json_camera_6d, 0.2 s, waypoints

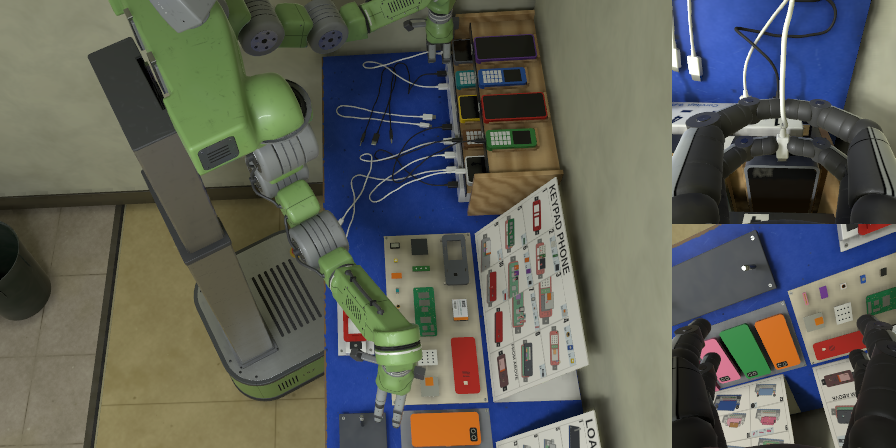R 122 322 1542, 7 46 88, 29 -86 43, 126, tips 18 -74 147, 18 74 147, -18 74 147, -18 -74 147. L 269 -450 2051, 6 47 88, -2 -88 47, 0, tips 19 5 131, 18 -5 132, -18 -12 130, -18 11 130. Base. Camera 2527, -6 -46 -88
{"right": {"position": [0.122, 0.322, 1.542], "rotation": [-0.955, -0.228, 0.190, 0.289, -0.856, 0.428], "gripper": 0.126, "thumb": [0.018, -0.074, 0.147], "index": [0.018, 0.074, 0.147], "middle": [-0.018, 0.074, 0.147], "ring": [-0.018, -0.074, 0.147]}, "left": {"position": [0.269, -0.450, 2.051], "rotation": [-0.998, 0.045, 0.049, -0.017, -0.884, 0.467], "gripper": 0.000, "thumb": [0.019, 0.005, 0.131], "index": [0.018, -0.005, 0.132], "middle": [-0.018, -0.012, 0.130], "ring": [-0.018, 0.011, 0.130]}, "base": [0.000, 0.000, 0.000]}

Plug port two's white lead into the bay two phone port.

{"right": {"position": [0.122, 0.322, 1.542], "rotation": [-0.955, -0.228, 0.190, 0.289, -0.857, 0.427], "gripper": 0.126, "thumb": [0.018, -0.074, 0.147], "index": [0.018, 0.074, 0.147], "middle": [-0.018, 0.074, 0.147], "ring": [-0.018, -0.074, 0.147]}, "left": {"position": [0.273, -0.450, 2.051], "rotation": [-0.997, 0.044, 0.057, -0.013, -0.885, 0.466], "gripper": 0.000, "thumb": [0.019, -0.008, 0.121], "index": [0.018, 0.017, 0.115], "middle": [-0.018, 0.006, 0.119], "ring": [-0.018, -0.007, 0.119]}, "base": [0.000, 0.000, 0.000]}
